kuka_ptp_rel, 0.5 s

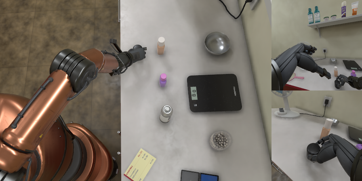R joints -13 88 -16 72 23 -29 36, 656 -25 38, 39 48 -79, 79 -62 1, 26, tips 13 14 104, 13 69 105, 6 37 59, -8 34 52. L joints 22 35 -3 101 88 57 -98, 559 190 377, 16 -82 -56, -90 12 -43, 81, tips 13 10 103, 18 -89 104, 3 -89 105, -11 -90 102. Torso joints 347. Camera 295 -429 1016, 20 26 -94, 69 -72 -5

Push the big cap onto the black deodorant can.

R: PTP_REL {A1 -2.12, A2 -5.88, A3 -0.53, A4 7.58, A5 2.71, A6 -1.58, A7 -0.07}
R: GRIP(11.2)
R: SET_middle({middle_x 0.1, middle_y 0.1, middle_z -2.9})
R: SET_ring({ring_x 0.0, ring_y 0.0, ring_z -2.6})
L: PTP_REL {A1 0.02, A2 -0.05, A3 0.00, A4 0.07, A5 0.01, A6 0.02, A7 -0.04}
